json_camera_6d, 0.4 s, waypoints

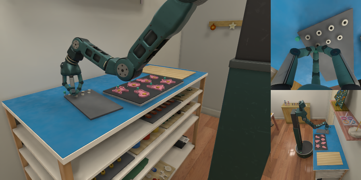R -312 10 834, 1 94 34, 98 6 -20, 7, tips 0 -12 152, 10 6 152, -10 6 152. Base. Camera 1115, -1 -94 -34
{"arm": {"position": [-0.312, 0.010, 0.834], "rotation": [0.206, -0.337, 0.919, 0.979, 0.065, -0.196], "gripper": 0.007, "thumb": [0.000, -0.012, 0.152], "index": [0.010, 0.006, 0.152], "middle": [-0.010, 0.006, 0.152]}, "base": [0.000, 0.000, 0.000]}

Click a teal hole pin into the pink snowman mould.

{"arm": {"position": [-0.306, -0.029, 0.826], "rotation": [0.206, -0.337, 0.919, 0.979, 0.065, -0.196], "gripper": 0.000, "thumb": [0.000, -0.005, 0.148], "index": [0.000, 0.000, 0.146], "middle": [0.000, 0.000, 0.146]}, "base": [0.000, 0.000, 0.000]}
